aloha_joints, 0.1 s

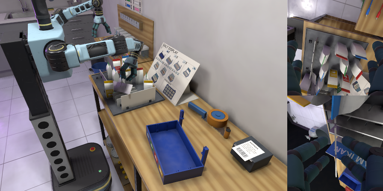R joints 93 1 -117 57 -60 110 -130, 426 -89 157, -55 -38 -74, 82 -9 -56, 20, tips 19 -18 131, 19 18 131, -19 18 131, -19 -18 131. L joints 92 78 -73 107 -84 109 44, 420 380 311, 0 0 -100, 97 24 0, 112, tips 19 66 131, 19 -66 131, -19 -66 131, -19 66 131. Torso joints 782. Base. Camera 61 -1099 768, 35 74 -57, 90 -44 -1
[1.613, 1.356, -1.266, 1.864, -1.462, 1.899, 0.773, 1.00, 0.019, 0.066, 0.131, 0.019, -0.066, 0.131, -0.019, -0.066, 0.131, -0.019, 0.066, 0.131, 1.620, 0.019, -2.040, 0.993, -1.052, 1.913, -2.271, 0.18, 0.019, -0.018, 0.131, 0.019, 0.018, 0.131, -0.019, 0.018, 0.131, -0.019, -0.018, 0.131, 0.782, 0.000, 0.000, 0.000]

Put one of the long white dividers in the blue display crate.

[1.613, 1.356, -1.266, 1.865, -1.462, 1.899, 0.773, 1.00, 0.019, 0.066, 0.131, 0.019, -0.066, 0.131, -0.019, -0.066, 0.131, -0.019, 0.066, 0.131, 1.620, 0.026, -2.041, 1.005, -1.053, 1.908, -2.267, 0.18, 0.019, -0.018, 0.131, 0.019, 0.018, 0.131, -0.019, 0.018, 0.132, -0.019, -0.018, 0.132, 0.782, 0.000, 0.000, 0.000]
